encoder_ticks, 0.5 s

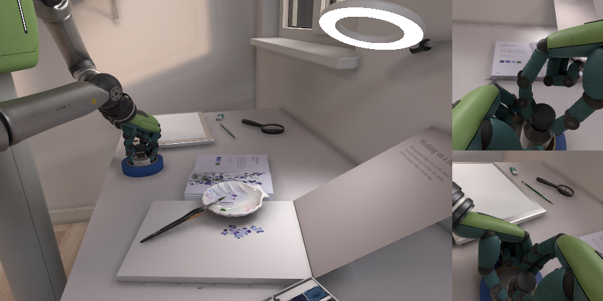R joints 41 23 -76 105 50 -53 22, 354 104 71, -29 18 -94, 53 85 0, 24, tips 16 27 124, 24 65 125, 6 67 125, -10 43 56, -22 42 51. L joints -21 40 -33 122 -16 -32 101, 351 116 31, 25 -66 -71, -94 -34 0, 22, tips 16 -21 124, 15 -71 125, 7 -45 63, -10 -43 56, -22 -42 51. Camera 788 -635 385, -24 90 -37, 97 24 -3
2511,2307,1182,3246,2621,1450,2301,24,16,27,124,24,65,125,6,67,125,-10,43,56,-22,42,51,1806,2501,1677,3434,1862,1685,3202,22,16,-21,124,15,-71,125,7,-45,63,-10,-43,56,-22,-42,51

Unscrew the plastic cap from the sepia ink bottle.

2446,2305,1218,3292,2455,1409,2474,34,15,20,124,24,72,125,6,73,125,-10,42,58,-22,42,51,1811,2499,1674,3437,1865,1678,3198,29,16,-17,124,15,-74,125,7,-45,63,-10,-42,56,-21,-41,51
